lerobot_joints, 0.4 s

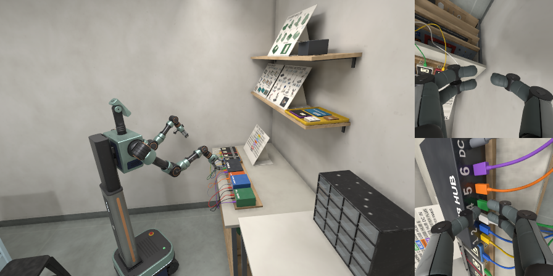R joints 38 -3 67 -29 -72 -139, 727 -311 887, 52 -42 -75, -58 47 -67, 10, tips 0 -14 146, 12 13 146, -12 13 147. L joints 54 -7 76 -6 -101 -98, 723 182 1064, 49 -1 -87, 16 98 8, 19, tips 0 18 130, 12 -17 131, -12 -18 131. Torso joints 700. Base. Camera -437 -1519 1800, 60 71 -35, 74 -67 -8
{"right_j1.pos": 37.6, "right_j2.pos": -2.9, "right_j3.pos": 66.8, "right_j4.pos": -29.1, "right_j5.pos": -71.9, "right_j6.pos": -139.0, "right_grip.pos": 8, "right_thumb_x.pos": 0.0, "right_thumb_y.pos": -13.8, "right_thumb_z.pos": 145.7, "right_index_x.pos": 11.5, "right_index_y.pos": 13.1, "right_index_z.pos": 146.5, "right_middle_x.pos": -11.5, "right_middle_y.pos": 12.8, "right_middle_z.pos": 146.7, "left_j1.pos": 54.2, "left_j2.pos": -7.2, "left_j3.pos": 76.3, "left_j4.pos": -6.0, "left_j5.pos": -101.2, "left_j6.pos": -98.4, "left_grip.pos": 15, "left_thumb_x.pos": 0.0, "left_thumb_y.pos": 18.3, "left_thumb_z.pos": 129.7, "left_index_x.pos": 11.5, "left_index_y.pos": -17.4, "left_index_z.pos": 130.6, "left_middle_x.pos": -11.5, "left_middle_y.pos": -17.7, "left_middle_z.pos": 130.7, "t1.pos": 700.5, "forward.pos": 0.0, "left.pos": 0.0, "turn_left.pos": 0.0}

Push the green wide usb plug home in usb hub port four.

{"right_j1.pos": 38.3, "right_j2.pos": -2.4, "right_j3.pos": 64.0, "right_j4.pos": -28.9, "right_j5.pos": -70.0, "right_j6.pos": -138.1, "right_grip.pos": 8, "right_thumb_x.pos": 0.0, "right_thumb_y.pos": -13.2, "right_thumb_z.pos": 145.2, "right_index_x.pos": 11.5, "right_index_y.pos": 13.3, "right_index_z.pos": 147.0, "right_middle_x.pos": -11.5, "right_middle_y.pos": 12.6, "right_middle_z.pos": 146.9, "left_j1.pos": 54.2, "left_j2.pos": -7.2, "left_j3.pos": 76.3, "left_j4.pos": -6.0, "left_j5.pos": -101.2, "left_j6.pos": -98.3, "left_grip.pos": 15, "left_thumb_x.pos": 0.0, "left_thumb_y.pos": 19.1, "left_thumb_z.pos": 130.4, "left_index_x.pos": 11.5, "left_index_y.pos": -17.3, "left_index_z.pos": 130.7, "left_middle_x.pos": -11.5, "left_middle_y.pos": -17.7, "left_middle_z.pos": 130.8, "t1.pos": 700.5, "forward.pos": 0.0, "left.pos": -0.1, "turn_left.pos": 0.0}
